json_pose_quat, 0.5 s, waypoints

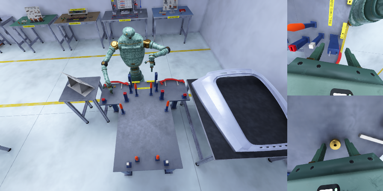R 520 -361 22, -1 -2 -100, -86 -51 2, 60. L 404 283 344, 0 1 -100, -100 7 0, 67. Base. Camera 1718 188 1481, -60 -2 -80, 2 100 -4
{"right": {"position": [0.520, -0.361, 0.022], "rotation": [0.010, 0.868, -0.497, 0.002], "gripper": 0.060}, "left": {"position": [0.404, 0.283, 0.344], "rotation": [0.003, -0.683, 0.730, 0.002], "gripper": 0.067}, "base": [0.000, 0.000, 0.000]}

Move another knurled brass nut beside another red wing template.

{"right": {"position": [0.520, -0.361, 0.021], "rotation": [0.010, 0.869, -0.495, 0.002], "gripper": 0.007}}
